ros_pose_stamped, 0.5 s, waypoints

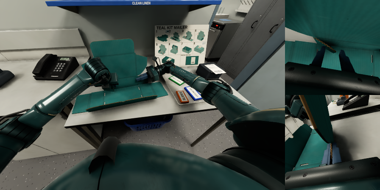R 585 -137 54, 3 97 -24, 100 -3 0, 3. L 558 32 62, 57 -6 -82, -12 -99 -1, 40. Base. Head -17 46. Camera 106 -24 415, 66 -20 -72, -29 -96 0
right_pose: {position: {x: 0.5852, y: -0.1367, z: 0.0536}, orientation: {x: -0.567, y: -0.547, z: -0.442, w: 0.429}}
right_gripper: {position: 0.0026}
left_pose: {position: {x: 0.5575, y: 0.0325, z: 0.0622}, orientation: {x: 0.953, y: -0.059, z: 0.298, w: 0.015}}
left_gripper: {position: 0.0398}
base: {forward: 0.0000, left: 0.0000, turn_left: 0.000}
head: {pan: -0.291, tilt: 0.804}

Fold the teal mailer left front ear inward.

right_pose: {position: {x: 0.5840, y: -0.1359, z: 0.0528}, orientation: {x: -0.566, y: -0.547, z: -0.443, w: 0.429}}
right_gripper: {position: 0.0032}
left_pose: {position: {x: 0.4991, y: 0.0813, z: 0.1022}, orientation: {x: 0.965, y: -0.044, z: 0.258, w: 0.010}}
head: {pan: -0.289, tilt: 0.802}
